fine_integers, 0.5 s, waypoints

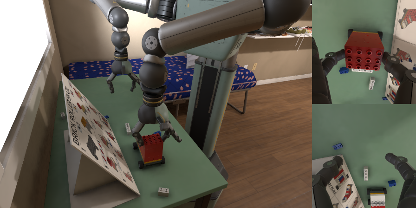R 384 -251 136, 1 -1 -100, -83 55 -1, 76, tips 0 -48 145, 23 103 129, 0 46 146, -23 102 129. L 552 72 116, -3 2 -100, 82 -56 -3, 57, tips 0 38 144, 23 -87 142, 0 -37 146, -23 -77 145. Base. Camera 928 355 530, -70 -51 -50, -62 79 5
38417,-25068,13578,-14837,27658,-146,7587,0,-4786,14481,2303,10255,12899,0,4571,14638,-2303,10223,12925,55161,7184,11629,-27546,-14529,263,5684,0,3778,14407,2303,-8677,14150,0,-3676,14596,-2303,-7735,14537,0,0,0

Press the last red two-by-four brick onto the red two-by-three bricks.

38474,-25094,13524,-14840,27662,-145,7566,0,-4786,14469,2303,10234,12904,0,4555,14642,-2303,10232,12915,55422,7434,11351,-27548,-14538,254,4176,0,1305,13850,2303,-8926,14002,0,355,13312,-2303,-7724,14545,4,-4,-1
